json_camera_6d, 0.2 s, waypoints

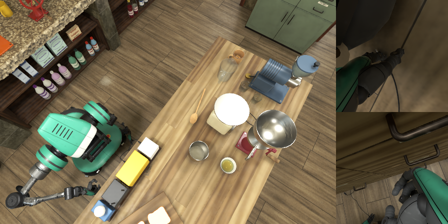R -499 504 1407, 34 -45 82, 34 87 34, 10, tips 17 29 106, 17 65 108, 7 44 74, -10 40 66, -21 39 59. L -360 258 2196, 73 8 68, 49 -75 -44, 36, tips 69 -88 87, 24 -130 111, 2 -148 107, -23 -148 94, -49 -124 82. Base. Camera 2203, 1 -37 -93
{"right": {"position": [-0.499, 0.504, 1.407], "rotation": [0.876, -0.168, -0.453, 0.344, 0.875, 0.341], "gripper": 0.010, "thumb": [0.017, 0.029, 0.106], "index": [0.017, 0.065, 0.108], "middle": [0.007, 0.044, 0.074], "ring": [-0.010, 0.040, 0.066], "little": [-0.021, 0.039, 0.059]}, "left": {"position": [-0.360, 0.258, 2.196], "rotation": [-0.475, -0.661, 0.581, 0.495, -0.747, -0.445], "gripper": 0.036, "thumb": [0.069, -0.088, 0.087], "index": [0.024, -0.130, 0.111], "middle": [0.002, -0.148, 0.107], "ring": [-0.023, -0.148, 0.094], "little": [-0.049, -0.124, 0.082]}, "base": [0.000, 0.000, 0.000]}

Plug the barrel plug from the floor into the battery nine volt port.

{"right": {"position": [-0.498, 0.504, 1.407], "rotation": [0.875, -0.169, -0.455, 0.346, 0.874, 0.342], "gripper": 0.010, "thumb": [0.017, 0.029, 0.106], "index": [0.017, 0.065, 0.108], "middle": [0.007, 0.044, 0.074], "ring": [-0.010, 0.040, 0.066], "little": [-0.021, 0.039, 0.059]}, "left": {"position": [-0.354, 0.256, 2.193], "rotation": [-0.471, -0.667, 0.577, 0.470, -0.743, -0.476], "gripper": 0.021, "thumb": [0.069, -0.087, 0.087], "index": [0.024, -0.129, 0.111], "middle": [0.005, -0.137, 0.116], "ring": [-0.023, -0.148, 0.094], "little": [-0.049, -0.124, 0.082]}, "base": [0.000, 0.000, 0.000]}
